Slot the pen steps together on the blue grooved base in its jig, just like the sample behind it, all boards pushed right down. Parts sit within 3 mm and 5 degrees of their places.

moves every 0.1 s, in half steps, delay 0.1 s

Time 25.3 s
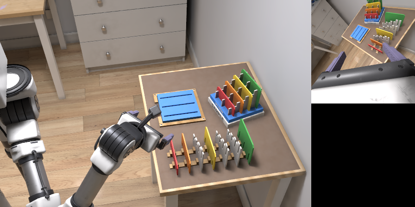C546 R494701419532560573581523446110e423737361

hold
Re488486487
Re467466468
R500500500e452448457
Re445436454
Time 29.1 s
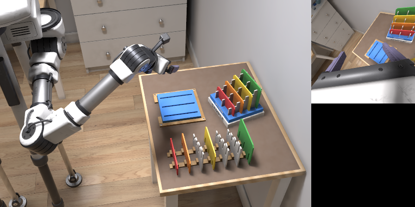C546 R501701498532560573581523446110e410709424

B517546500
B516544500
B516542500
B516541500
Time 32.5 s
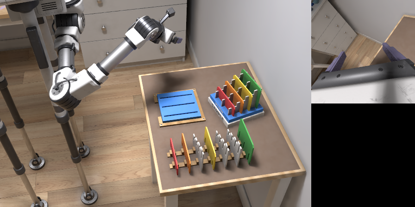C546 R507715552532560573581523446110e416724479

hold
R501502496500502500460
R503502491500506500460
R509504476497516501460
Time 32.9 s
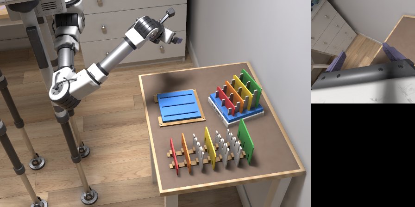C546 R507716552533560573580523444110e415724479

R515508461497526501500
R517510449497534503460
R518512445497538503460
R519512443495538502461
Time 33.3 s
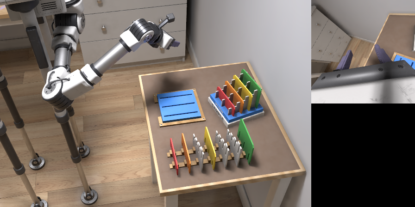C546 R510718542547563562565523428052e408722478

R520512441496540500500
R519512439496540500500
R518512440495540502500
R518512440495538502500
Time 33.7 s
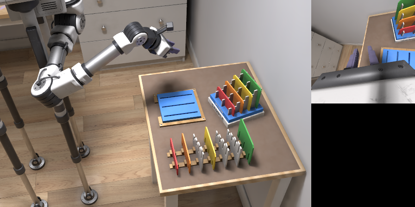C546 R514720529561565544542521412028e400718478

R518512440495538502500e483494500
R517512438495540502500e499518502
R517512438495540502500e499518502
R517510438496540500500
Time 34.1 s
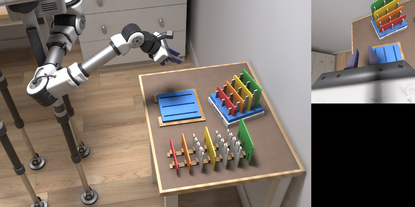C546 R518723517569568524515518403028e398719478

R515510437496540500500
R514512439495540502500
R516512440497538503500
R514512439497538503500
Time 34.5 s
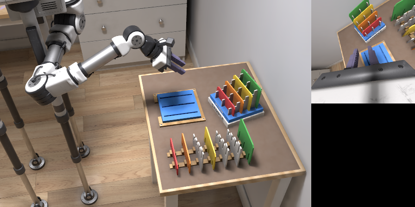C546 R521725504572569502488515402028e398715478

R512512438495540502500
R512510440495540502500
R512512440495540502500
R512512438496538500500
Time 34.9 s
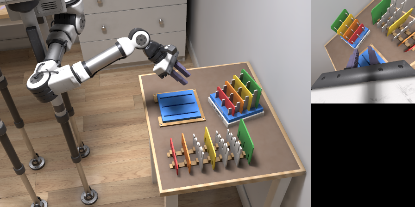C546 R523728491568571480460512409028e401712477

R512512440496538500500
R512512440495540502500
R512510440495540502500
R510512440495540502500
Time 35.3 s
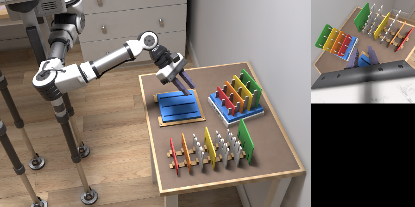C546 R525730479558570459436508423028e407709477

R508512439497538503500e539480499
R509512441497538503500
R509510441495540502500
R508510443495540502500
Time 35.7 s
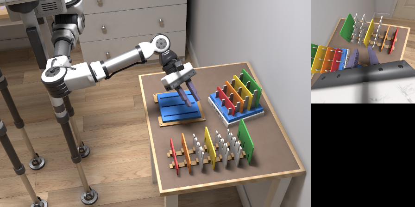C546 R527733466543570443418505444028e416706477

R506512443495540502500
R506512443495538502500
R508512443495538502500
R507510447495536502500
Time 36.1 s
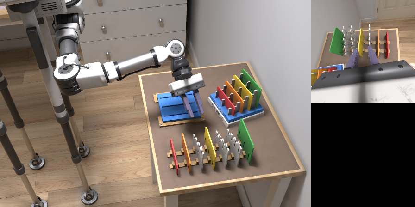C546 R528735454524568431405502468028e426705478

R504510455497532503500
R503506469497522501500
R502502484498512499500
hold
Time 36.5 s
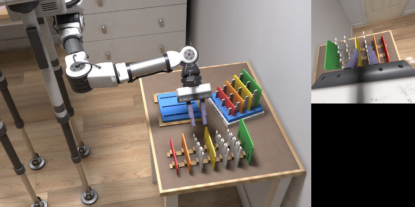C546 R529736447511567427401500485028e433705480

hold
hold
R500514494
R500528489
R498542482501500503500
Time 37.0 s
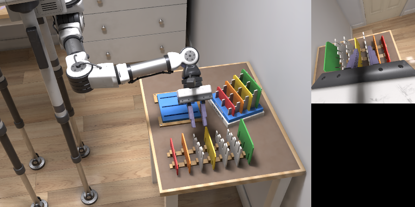C546 R529739446511567427401500485028e433706480

R497548480
R497554480
R498556478499502502500
R499552480
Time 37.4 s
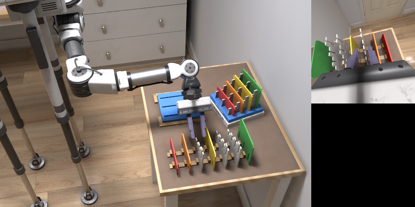C546 R528750442510567427401499486028e432711480

R499542485
R498526489
R498514493
R501506498
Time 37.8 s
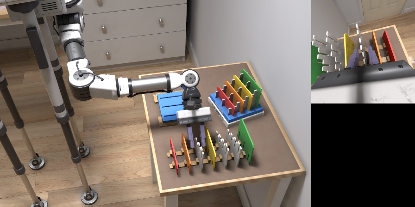C546 R527756439509567427401498486028e432714480

hold
hold
R500500500500500500472
hold
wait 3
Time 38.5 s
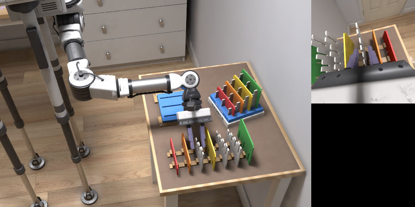C546 R528756439509567427401498486022e432714480

hold
hold
hold
hold
R498498499e501526503
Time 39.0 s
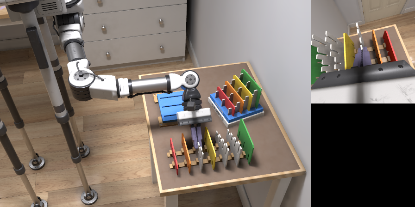C546 R528756439509567427401499486003e432714480

Re502554507
R498500499e502570511
R498498499e509570516
R499498497e508570520
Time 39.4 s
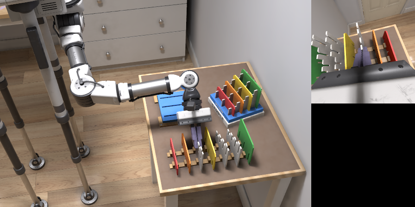C546 R528756439510568427401499486003e433727482

R497498497e511568523
R497498497498502499500e512564526
R496494499e510542519
R496488499e505506504
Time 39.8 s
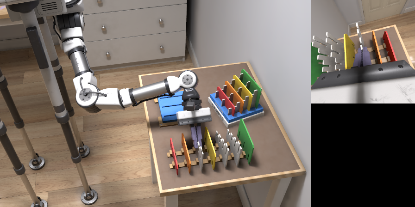C546 R528756439510568427401499486003e435739487

R497474501499500502500e499476491
R496462505499498502500e496454482
R495464519501490503500e483448477
R495476541501478503500e462454475
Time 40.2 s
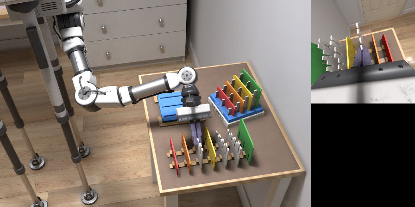C546 R527750441511568427401498483003e433732484

R490488560502470501500e448470479
R487494574502464501500e444492485
R485496582502460501500
R486494584501460503500
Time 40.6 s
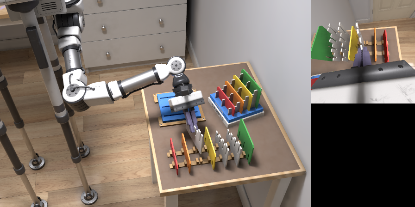C546 R525748455528568432408498460003e422730481

R486494584501460503500
R486494584504460501500
R484496584504460501500
R484494584502458501500
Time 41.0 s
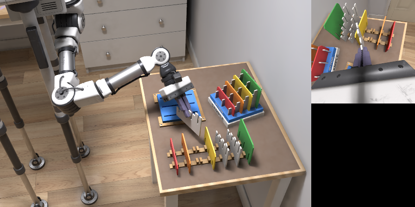C546 R522747472545570444423498436003e413732480

R483494585502458501500
R483494585502460501500
R485494586501460503500
R483494585501460503500
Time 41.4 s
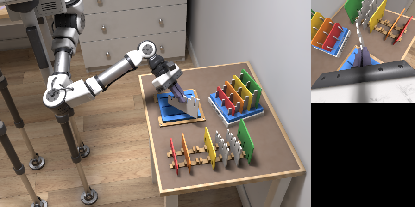C546 R519746490558570459445498417003e406734481

R483494585502458501500
R481494585502458501500
R484494577502460501500
R486496565501460503500
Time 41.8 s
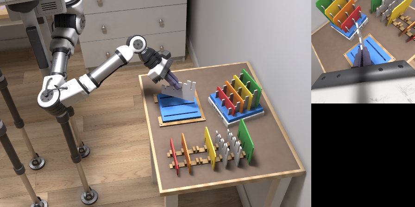C546 R515744507567571479471498404003e401735481

R491498546501460503500e481514506
R495498526502462501500e484534513
R498500510502472501500e494542515
Re507542515
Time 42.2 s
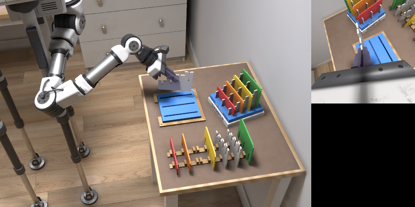C546 R514744513570572497496500400003e398740483

Re515542516
R500500500500500500500e518544520
R500500500500492500500e510532514
R499500502500480500500e497514507
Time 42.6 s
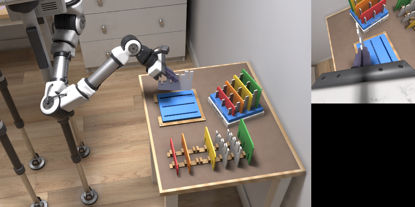C546 R514744514569572500500500400003e401748487

R500500504502478501500
R499500502502484501500
hold
R500500500500498500500
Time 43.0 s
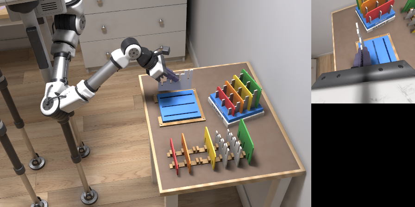C546 R514744514569572509512501401003e400748487

hold
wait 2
Re509518510
Re523546524
R501500498e535558532
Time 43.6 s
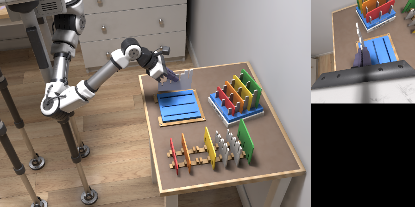C546 R514744514569572509512501401003e402752489

Re538558535
Re539554538
R500500500e539552540
R500502500e539548540
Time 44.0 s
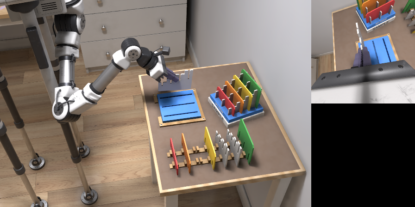C546 R514744514569572509512501401003e410764497

R502510501e525538535
R504520501
R506528502
R505530504
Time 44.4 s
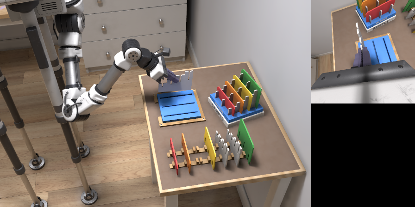C546 R515747515569572509513501401003e412770503

R503526503500498500500
R499520502
R498516499
R500514500
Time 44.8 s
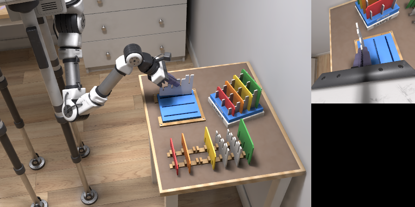C546 R515752515569572510513501401003e411774506

R502512501
R502508501
R502506501500500500500
R504508500500500500500
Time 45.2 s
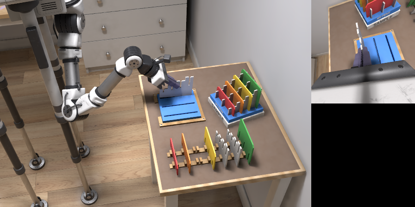C546 R515753515569571510513501401003e410775508

R504510500501500498500
R502514501501500496500
R500516500
R498520499501502498500
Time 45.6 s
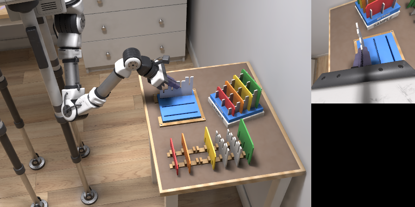C546 R515754515572568510514500401003e408778511

R498522499
hold
R500524500501500503500
hold
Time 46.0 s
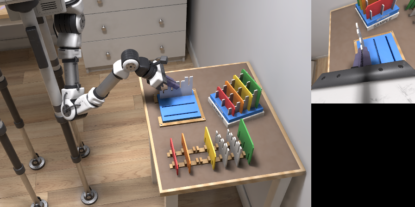C546 R515754515574567510513500401003e408779513

hold
R501520498502500507500
R501514498
R501496498500500511500
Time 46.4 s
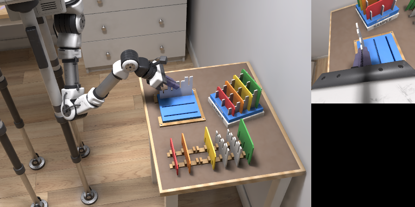C546 R515754515574566510513500401003e408779513

R500478500500500513500
R500460500498500510500
R502452501498500506500
R502466501
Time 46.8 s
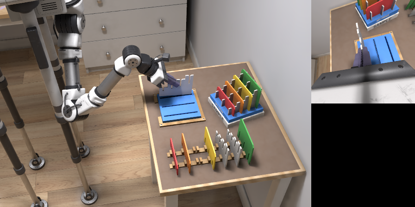C546 R515749515570571510513500401003e412771503

R502482501
R500494500502500501500
hold
hold
